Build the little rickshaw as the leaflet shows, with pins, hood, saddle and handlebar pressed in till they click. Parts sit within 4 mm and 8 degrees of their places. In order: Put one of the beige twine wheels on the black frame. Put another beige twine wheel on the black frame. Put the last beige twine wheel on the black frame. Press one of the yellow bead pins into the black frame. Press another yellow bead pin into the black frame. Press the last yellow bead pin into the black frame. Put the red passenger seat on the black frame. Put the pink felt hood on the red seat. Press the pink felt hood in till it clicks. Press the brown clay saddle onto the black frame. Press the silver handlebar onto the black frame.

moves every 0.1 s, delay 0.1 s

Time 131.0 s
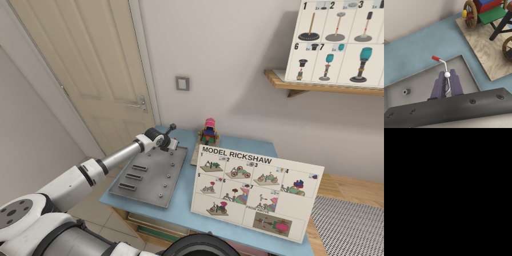C538 R475635382527579555590499457012e416577271 E509538

R522486497500519500500
R522486497500519500500
R522487496500520500500
R522488496500520499500
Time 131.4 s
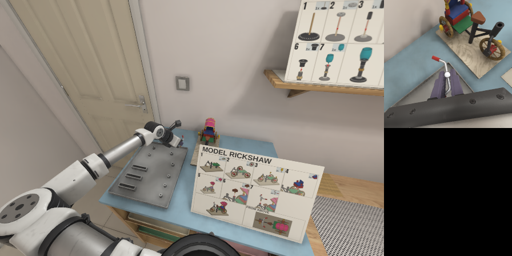C538 R484629381541579545575499433012e418578275 E509538

R522488496500520499500
R522488497500520500500
R522488497500520500500
R522488496500519500500
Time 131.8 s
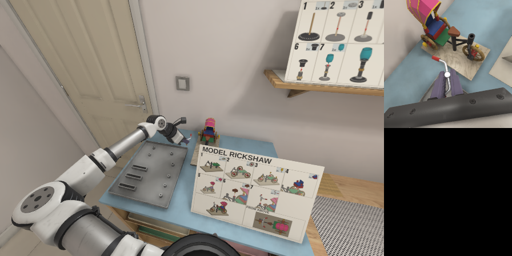C538 R494624379553578532552499415012e420581281 E509538

R522488495500519500500
R522489496500520500500
R522489496499520500500
R522489496499519500500
